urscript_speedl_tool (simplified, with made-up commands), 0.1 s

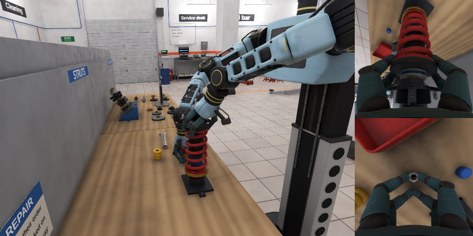R 16 490 848, 0 100 0, 86 -1 -51, 13, tips 18 -15 130, 19 14 130, -19 4 127, -19 -6 127. L 60 264 681, -35 85 40, -75 1 -66, 66, tips 19 38 130, 19 -44 131, -19 -44 131, -19 44 131. Base. Camera 1264, -1 31 95, 100 3 0

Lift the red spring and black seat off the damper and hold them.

right: speedl(in_tool([0.000, 0.000, 0.000, 0.00, 0.00, 0.00]), a=5)
right: rq_move(233)
right: set_thumb([0.002, -0.166, 0.070])
right: set_index([-0.010, 0.280, 0.154])
right: set_middle([0.000, 0.167, 0.092])
right: set_ring([0.000, -0.176, 0.091])
left: speedl(in_tool([0.000, 0.000, 0.000, 0.00, 0.00, 0.00]), a=5)
left: rq_move(139)
left: set_thumb([0.000, 0.000, 0.000])
left: set_index([0.000, 0.002, -0.010])
left: set_middle([0.000, 0.000, 0.000])
left: set_ring([0.000, 0.000, 0.000])
set_base([0.000, 0.000, 0.00])
